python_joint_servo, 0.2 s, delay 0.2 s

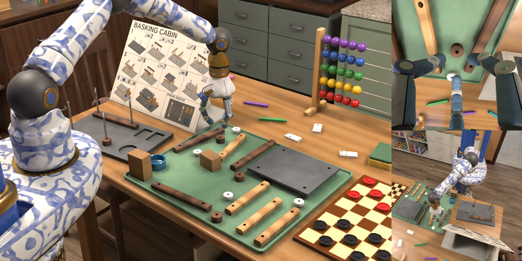R joints 3 59 -42 82 44 56 -105, 541 -258 83, 0 0 -100, 65 76 0, 38, tips 0 -27 147, 23 13 147, -24 14 147. Torso joints 532. Base. Camera -786 -801 840, 79 37 -48, 41 -91 -4
arm.servo_j([0.047, 1.030, -0.733, 1.428, 0.761, 0.983, -1.837])
arm.gripper.move(0.038)
arm.move_thumb(0.000, -0.027, 0.147)
arm.move_index(0.023, 0.013, 0.147)
arm.move_middle(-0.024, 0.014, 0.147)
torso.move(0.532)
base.move(0.000, 0.000, 0.000)

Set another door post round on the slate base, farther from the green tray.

arm.servo_j([0.056, 1.056, -0.713, 1.428, 0.775, 0.950, -1.843])
arm.move_thumb(0.000, -0.026, 0.147)
arm.move_middle(-0.023, 0.014, 0.147)
